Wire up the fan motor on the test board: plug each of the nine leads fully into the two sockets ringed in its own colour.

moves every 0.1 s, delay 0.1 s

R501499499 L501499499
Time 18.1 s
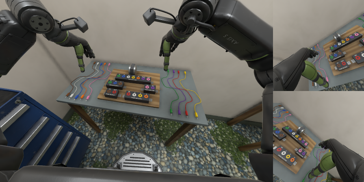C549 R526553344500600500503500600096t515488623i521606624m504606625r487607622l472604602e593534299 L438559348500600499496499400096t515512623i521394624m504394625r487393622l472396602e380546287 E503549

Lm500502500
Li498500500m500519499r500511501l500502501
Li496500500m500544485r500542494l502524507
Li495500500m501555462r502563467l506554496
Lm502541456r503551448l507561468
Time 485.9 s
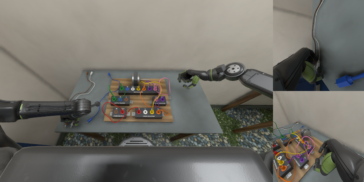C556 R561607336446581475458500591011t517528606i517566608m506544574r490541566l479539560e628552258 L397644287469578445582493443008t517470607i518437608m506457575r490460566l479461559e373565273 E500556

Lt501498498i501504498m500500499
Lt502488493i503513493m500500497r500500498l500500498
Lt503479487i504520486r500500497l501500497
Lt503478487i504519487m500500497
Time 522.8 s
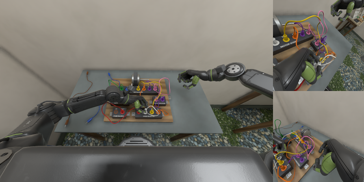C556 R561607335446581475458500591011t517528606i517566608m506544574r490541566l479539560e628552258 L509628301556557440453462420001t518465606i519443609m507455562r490456556l478458551e399595284 E500556

hold
hold
hold
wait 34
L499498499501499498500
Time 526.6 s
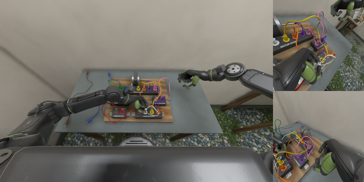C556 R561607335446581475458500591011t517528606i517566608m506544574r490541566l479539560e628552258 L509628301556557440453462420001t518465606i519443609m507455562r490456556l478458551e399595284 E500556

L499497499503499495500
L500495498506499492500
L501494497508499489500
L501494498509498488500
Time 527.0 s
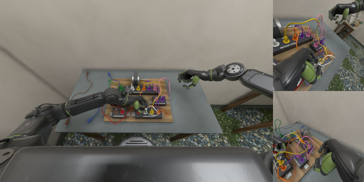C556 R561607335446581475458500591011t517528606i517566608m506544574r490541566l479539560e628552258 L510626301562556445451472417001t518465606i519443609m507455562r490456556l478458551e397596281 E500556

L501496498509498487500
L501498498509499487500
L501499498508500488500
L500499498506500491500
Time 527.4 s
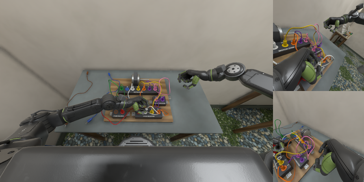C556 R561607335446581476458500591011t517528606i517566608m506544574r490541566l479539560e628552258 L511625301573550453450493414001t518465606i519443609m507455562r490456556l478458551e394599275 E500556

L499499499504499494500
hold
L500500498501500499500
hold
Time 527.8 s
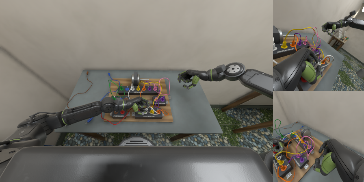C556 R561607336446581475458500591011t517528606i517566608m506544574r490541566l479539560e628552258 L512625301577547456450501413001t518465606i519443609m507455562r490456556l478458551e392599272 E500556

hold
hold
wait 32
L498501500498500499500
L498504500496500499500
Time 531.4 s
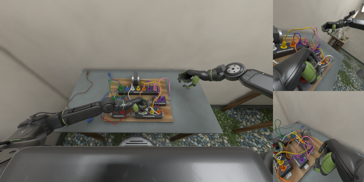C556 R561607335446581475458500591011t517528606i517566608m506544574r490541566l479539560e628552258 L512625301577547456450501414001t518465606i519443609m507455562r490456556l478458551e393599272 E500556

L498505501496500500500t502484491i503516490
L499504500t502481489i503518488
L499504499t503478486i505521485
L499503498t503476484i505523483
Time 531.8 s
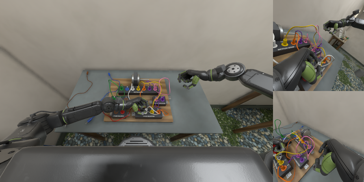C556 R561607336446581475458500591011t517528606i517566608m506544574r490541566l479539560e628552258 L511627302577545454450497414000t518465606i519443609m507455562r490456556l478458551e392599273 E500556

L500503499t504474482i506524480
L500503499t504473481i506525480
L499499499500500500500
L500499498500500499500t503474481
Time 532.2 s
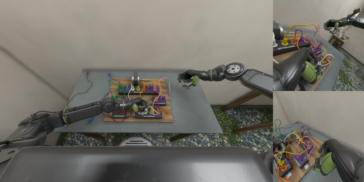C556 R561607336446581476458500591011t517528606i517566608m506544574r490541566l479539560e628552258 L511628302577545454450497414000t518464606i518443609m507455562r490456556l478458551e393599274 E500556

hold
hold
hold
hold
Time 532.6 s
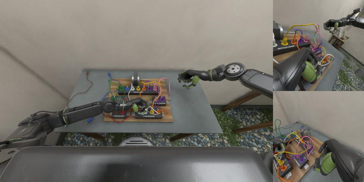C556 R561607335446581475458500591011t517528606i517566608m506544574r490541566l479539560e628552258 L511628302576545454450497414000t518464606i518443609m507455562r490456556l478458551e393599273 E500556

hold
L501501498
L501502498500499498500
L500503499
L499504499500500500500
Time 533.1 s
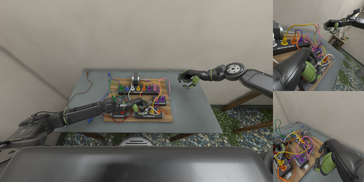C556 R561607336446581476458500591011t517528606i517566608m506544574r490541566l479539560e628552258 L512628302577544454450498413000t519463606i518443609m507455562r490456556l478458551e393599273 E500556

L500499498
hold
hold
hold
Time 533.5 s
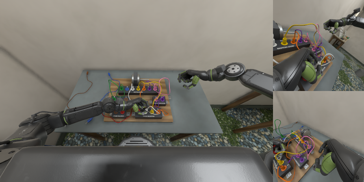C556 R561607336446581475458500591011t517528606i517566608m506544574r490541566l479539560e628552258 L512628301577545454450497413000t519463606i518443609m507455562r490456556l478458551e393599273 E500556

hold
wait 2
L500491498t502477484i506524482
L499484498t502474481i506526479
L498488499t502478485i506523483m500499500r500500499
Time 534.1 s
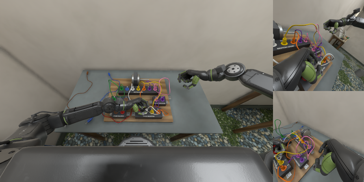C556 R561607335446581475458500591011t517528606i517566608m506544574r490541566l479539560e628552258 L512627301577545454450497414000t519463606i518443609m507455562r490456556l478458551e393599273 E500556

L499495500t501481489i504520487m500499498r500499498l500499499
Lt500486492i503516490
Lt500487493i503514491m500500499r500500499
Lm500500501
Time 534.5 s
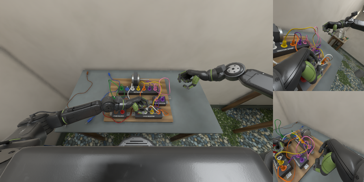C556 R561607335446581476458500591011t517528606i517566608m506544574r490541566l479539560e628552258 L512624301577545454450497413000t519464606i519443609m507454561r490456555l478457550e392599273 E500556

hold
hold
Lr500500501l501501501
hold
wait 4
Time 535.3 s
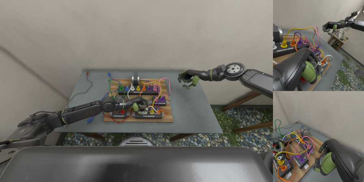C556 R561607335446581475458500591011t517528606i517566608m506544574r490541566l479539560e628552258 L512624301577545454450497413001t518464606i519443609m507454562r490456556l478458551e392599273 E500556

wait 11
Lt503486492m500501501
hold
L499500499502500500500
L500502498504501501500
L501504498505501501500
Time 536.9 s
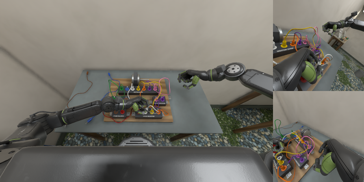C556 R561607335446581475458500591011t517528606i517566608m506544574r490541566l479539560e628552258 L512624301577545455450498413000t519464606i519443609m507455563r490456556l478458551e392599273 E500556

L501504498506500501500
L501504498506500502500
L501504498505501502500
L500503498
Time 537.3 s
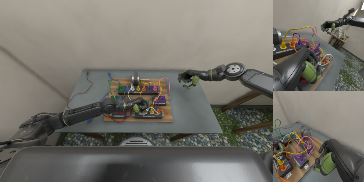C556 R561607335446581475458500591011t517528606i517566608m506544574r490541566l479539560e628552258 L512627301575551458449504414000t519464606i519443609m507455563r490456556l478458551e393600272 E500556

L499503499501500500500t500486493
L499503499
L499502499
L499502499
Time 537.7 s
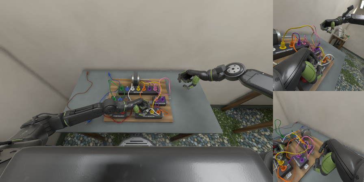C556 R561607336446581475458500591011t517528606i517566608m506544574r490541566l479539560e628552258 L513628301575552459449506414000t519464606i519443609m507455563r490456556l478458551e394601272 E500556

L499503499t500485492i503515491
L499498499t501484491i503517490
L499497499t501486493i503514492
Li503514491
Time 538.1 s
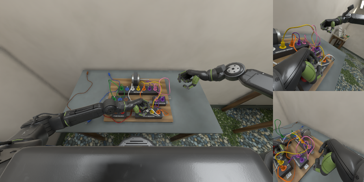C556 R561607336446581475458500591011t517528606i517566608m506544574r490541566l479539560e628552258 L513629301574553459448506414000t518464606i518443609m507455563r490456556l478458551e394601272 E500556

hold
hold
hold
hold
L499501500
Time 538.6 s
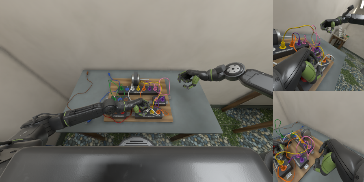C556 R561607335446581475458500591011t517528606i517566608m506544574r490541566l479539560e628552258 L513629301575552459449506414000t518464606i518443609m507455563r490456556l478458551e394601272 E500556

L498502500499500500500
L498502500
L497503501500500500500t501485492i503515490
L496503501t502482490i504518488
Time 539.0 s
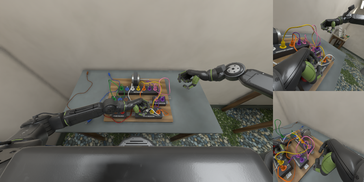C556 R561607336446581476459500591011t517528606i517566608m506544574r490541566l479539560e628552258 L512629301575552458449505414000t518464606i518443609m507455563r490456556l478458551e394601272 E500556

L500499498t502480487i505520486
Li504520486
hold
Lt502480488
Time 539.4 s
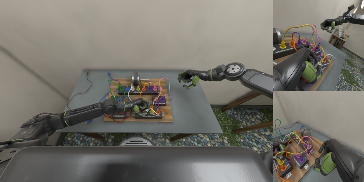C556 R561607336446581475458500591011t517528606i517566608m506544574r490541566l479539560e628552258 L513629301575552458449505414000t519464606i518443609m507455563r490456556l478458551e394601272 E500556

hold
hold
L500500500t501484491i504516490m500499499r500500499
Lt501487493i503514492
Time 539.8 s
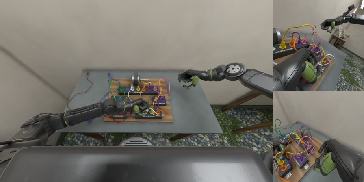C556 R561607335446581475458500591011t517528606i517566608m506544574r490541566l479539560e628552258 L513629301575552458449505414000t519464606i518443609m507455563r490456556l478458551e394601272 E500556

L500499500
Lt501484491i504516489
Lt501481489i504519487m500501501r500500501
Lt500485492i503515491r499500500
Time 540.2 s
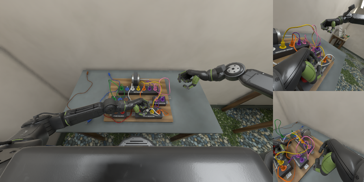C556 R561607336446581476458500591011t517528606i517566608m506544574r490541566l479539560e628552258 L513629301574552458449505414001t519464606i518443609m507454562r490456555l478458551e394601272 E500556

Lt501484491i504516490
Lt501481489i504519487
Lt502478486i505522484
L498500497t501481489i504519487m500499499
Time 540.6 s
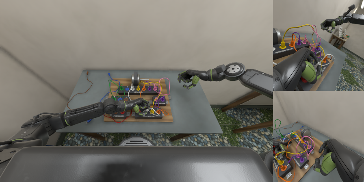C556 R561607336446581475458500591011t517528606i517566608m506544574r490541566l479539560e628552258 L513629301575552458449505414000t519464606i518443609m507455563r489457555l478458551e394601272 E500556

L497500496t501486492i503515491l500500499
L497500496t501484491i503516489
Lt501487493i503514491
Lt501484491i503517489l500500501
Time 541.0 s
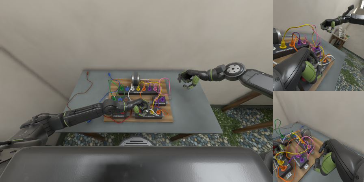C556 R561607336446581475458500591011t517528606i517566608m506544574r490541566l479539560e627552258 L512629300575552458449505414000t518464606i519443609m507454562r489457555l478458550e393601272 E500556

Lt502481489i504519487
Lt503479487i505521485m500501501l501500501
Lt503477485i505523483
L499500499t504475482i506525480
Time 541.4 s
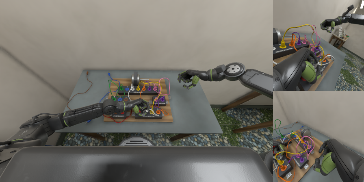C556 R561607335446581475458500591011t517528606i517566608m506544574r490541566l479539560e627552258 L512629300575552458448505415000t518464606i518443609m507455562r489456555l478458551e393601272 E500556

Lt504474481i506526479
L498502500
L496504503t503476484i505524481
L494506504t503475482i506526479
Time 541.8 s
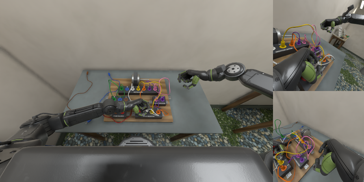C556 R561607336446581476458500591011t517528606i517566608m506544574r490541566l479539560e628552258 L512629301575552458448505415000t518463606i519443609m507455563r489456555l478458551e393601272 E500556

L493507504
L493507503
hold
hold
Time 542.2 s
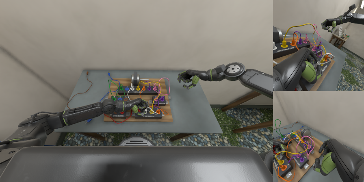C556 R561607336446581476459500591011t517528606i517566608m506544574r490541566l479539560e627552258 L511630302574552458448505414000t519463606i519443609m507455563r489456555l478458551e392599273 E500556

hold
L498501502
L500499502
L500498501
hold
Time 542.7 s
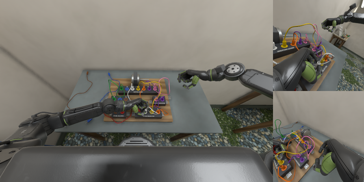C556 R561607336446581476458500591011t517528606i517566608m506544574r490541566l479539560e627552259 L511630302574553458449505414000t519463606i519443609m507455563r489456555l478458551e393600273 E500556

hold
hold
hold
L498498498
